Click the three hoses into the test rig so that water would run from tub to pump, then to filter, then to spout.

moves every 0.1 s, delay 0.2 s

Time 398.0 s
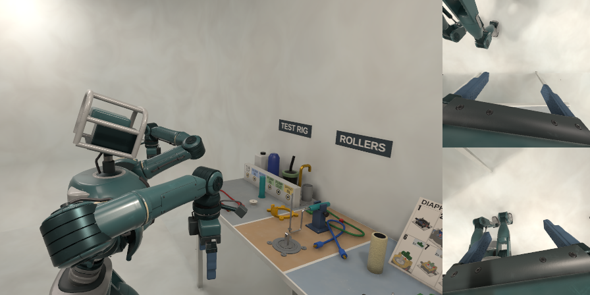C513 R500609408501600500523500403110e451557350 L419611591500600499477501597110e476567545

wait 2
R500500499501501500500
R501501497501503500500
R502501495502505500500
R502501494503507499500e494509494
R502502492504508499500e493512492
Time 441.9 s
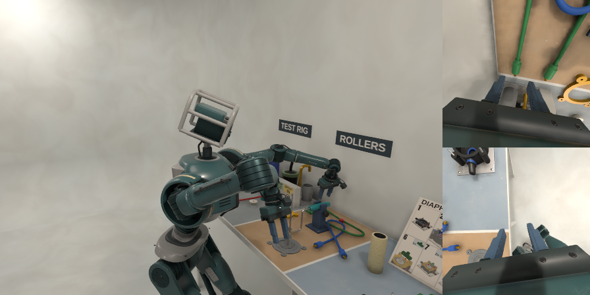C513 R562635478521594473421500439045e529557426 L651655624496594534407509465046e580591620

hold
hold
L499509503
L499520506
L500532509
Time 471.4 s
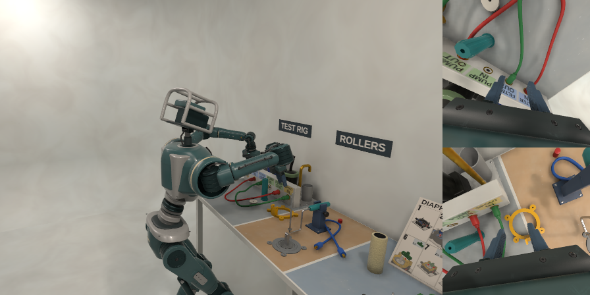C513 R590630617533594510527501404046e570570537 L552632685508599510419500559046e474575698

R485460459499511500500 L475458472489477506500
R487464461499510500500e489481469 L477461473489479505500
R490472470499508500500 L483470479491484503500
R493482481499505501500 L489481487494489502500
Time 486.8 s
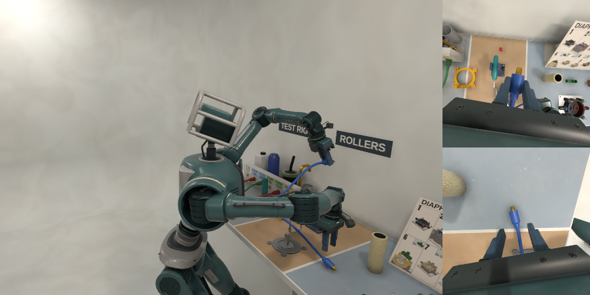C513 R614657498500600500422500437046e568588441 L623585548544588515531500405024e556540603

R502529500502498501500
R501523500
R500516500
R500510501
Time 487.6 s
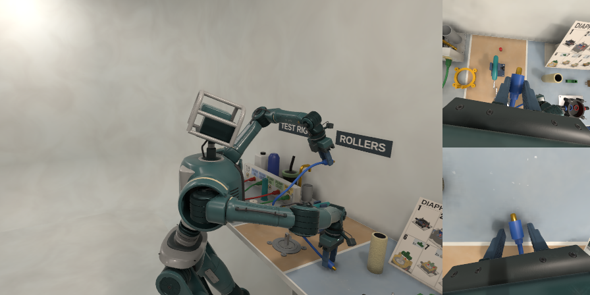C513 R615672498499600502424501435046e569597443 L623585548544588515531500405024e556540603

R500500500500500500460
R500500500500500500460
hold
hold
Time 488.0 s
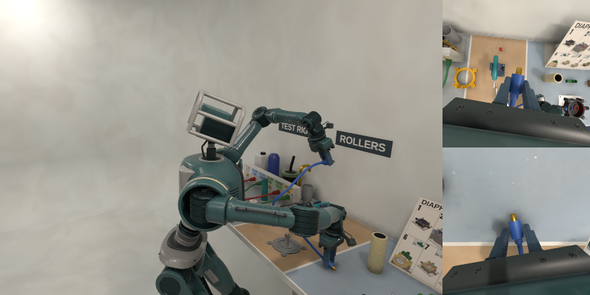C513 R615672498499600502424501435026e569597443 L623585548544588515531500405024e556540603

hold
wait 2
R500494500 L500494500
R500487499 L500488500
R500477496498498500500 L500482501500501500500
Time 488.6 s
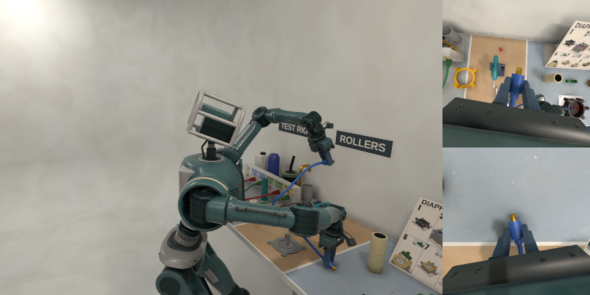C513 R615671498499600503424500435025e569596442 L623584548544588515531500405024e556540603

R499467492496496501500 L501479503500503500500
R498458485493492502500 L502482507500505500500
R498452478490489502500 L504488509500507500500
R499449473488486502500 L505492511500508500500
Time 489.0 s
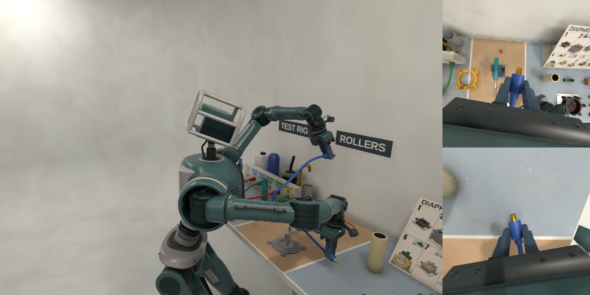C513 R615658495498600497428496430025e568589441 L623576550545588513527501404024e554539603

R498448471487484501500 L505494511500509500500
R498448471487484500500e490466496 L505495511500509499500
R499448470487484500500e489466497 L505495511500509499500
R499447470487484500500 L505496512500509500500
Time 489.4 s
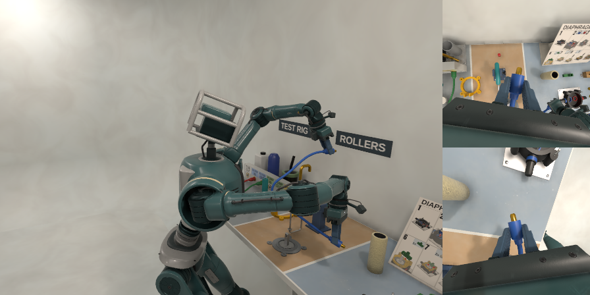C513 R614635483500598478446482418025e565575439 L625573554546588507514500401024e553541608

R499447470487483499500 L505499512500509501500
R500448471487482498500 L505510512500509500500
R500450470487483497500e478466494 L505522512500509500500
R500453471488483496500e475466492 L505536512500509500500
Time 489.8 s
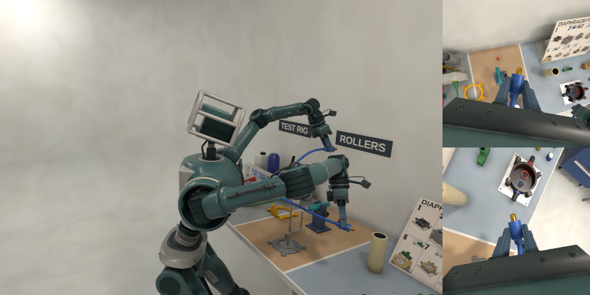C513 R614610468512591460470465411025e558562435 L628575560547588500499500400024e553545614

R500458474489484497500 L505543511500509500500
R501469480492488497500 L504536508500507500500e500515516
R501480487494492498500 L502524505500504500500
R500490493 L500511502
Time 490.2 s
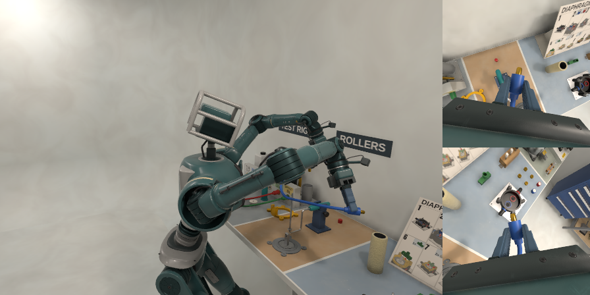C513 R614595459525584452485454412025e549551431 L629590564547588494488500401024e553553623

R500497498 L500504501
hold
hold
hold
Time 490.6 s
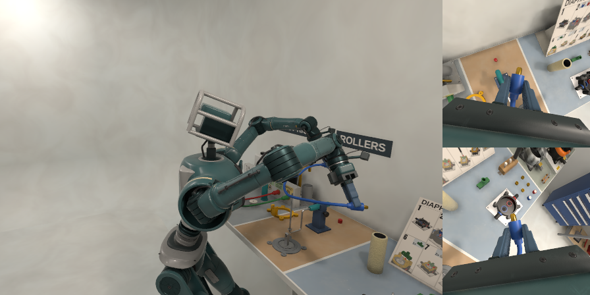C513 R614592457527582450488452413024e548550430 L630593565547588494487500401024e553554624

hold
hold
hold
hold
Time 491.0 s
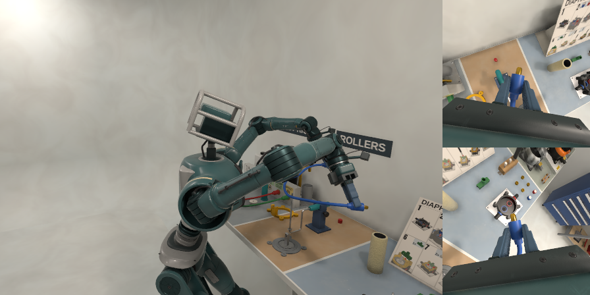C513 R614592457527582450488452413024e548550430 L630593565547588494487500401024e553554624

B500501501
B499503502
B498505503
B497508505
B495511507
B494513509
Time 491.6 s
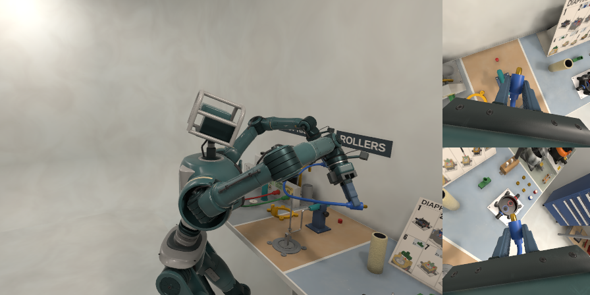C513 R614592460528582451488452413024e548550433 L629593568547588494488500401024e552554627

B493515511
B493518513
B492521515
B491523516
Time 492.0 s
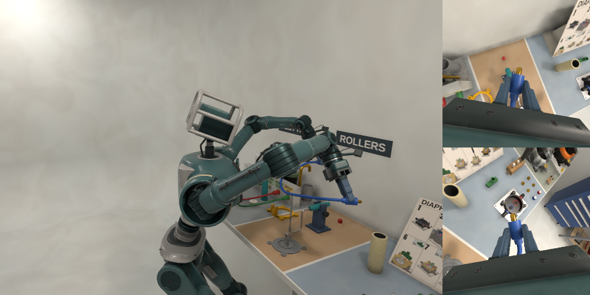C513 R614592471529582452491452413024e549550442 L625593579547588496491500400024e546554635

B489525517
B488527519
B488529520
B487531521
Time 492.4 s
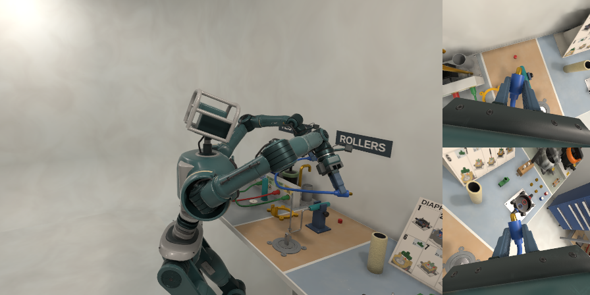C513 R613592489532582453496452412024e550550456 L619593598547588498497500400024e537554650

B486532522
B486534524
B485535525
B485536525
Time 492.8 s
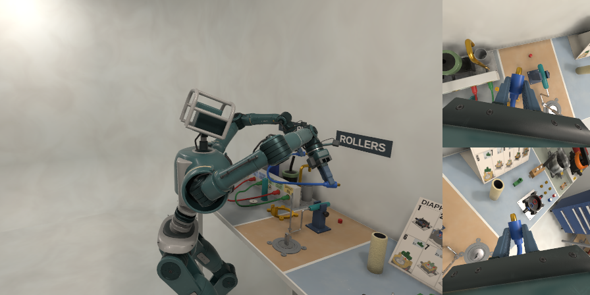C513 R611592513535582455502452412024e550550475 L609593621547588501503500400024e524554667

B484537526
B484538527
B483539527
B483539527
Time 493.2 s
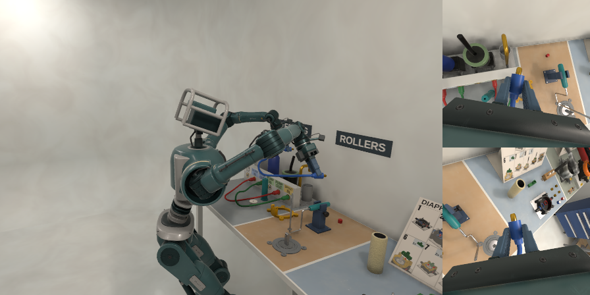C513 R606592539538582458509452413024e549550497 L596593647547588505511500401024e508554686

B483539527
B483540528
B483540528
B483539528
